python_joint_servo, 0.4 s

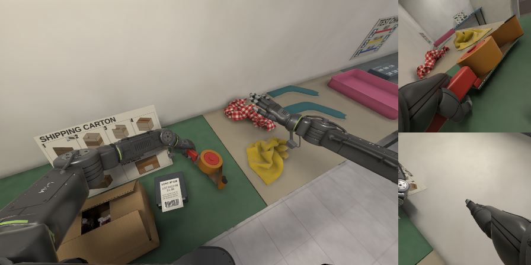R joints 57 68 -75 99 5 15 67, 576 -218 1039, 50 50 -71, 49 51 71, 25, tips 47 87 62, 22 121 81, 4 129 85, -14 119 85, -34 104 71. L joints 57 26 -86 64 99 -38 -42, 546 55 793, -9 -7 -99, -43 90 -3, 0, tips 17 -34 100, 18 -40 97, 4 -22 68, -6 -21 66, -16 -26 79. Torso joints 780. Base. Camera 130 1 1449, 66 1 -75, 2 -100 0
right.servo_j([0.993, 1.189, -1.305, 1.731, 0.096, 0.261, 1.169])
right.gripper.move(0.025)
right.move_thumb(0.047, 0.087, 0.062)
right.move_index(0.022, 0.121, 0.081)
right.move_middle(0.004, 0.129, 0.085)
right.move_ring(-0.014, 0.119, 0.085)
right.move_little(-0.034, 0.104, 0.071)
left.servo_j([0.990, 0.447, -1.494, 1.110, 1.728, -0.658, -0.732])
left.gripper.move(0.000)
left.move_thumb(0.017, -0.034, 0.100)
left.move_index(0.018, -0.040, 0.097)
left.move_middle(0.004, -0.022, 0.068)
left.move_ring(-0.006, -0.021, 0.066)
left.move_little(-0.016, -0.026, 0.079)
torso.move(0.780)
base.move(0.000, 0.000, 0.000)

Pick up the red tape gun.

right.servo_j([0.992, 1.190, -1.303, 1.733, 0.096, 0.260, 1.168])
right.move_thumb(0.047, 0.087, 0.063)
right.move_index(0.022, 0.122, 0.080)
right.move_middle(0.004, 0.128, 0.086)
right.move_ring(-0.015, 0.122, 0.081)
left.servo_j([1.053, 0.504, -1.507, 1.232, 1.685, -0.690, -0.612])
left.move_thumb(0.020, -0.061, 0.081)
left.move_index(0.015, -0.027, 0.089)
left.move_middle(0.004, -0.022, 0.064)
left.move_ring(-0.005, -0.019, 0.056)
left.move_little(-0.014, -0.025, 0.078)
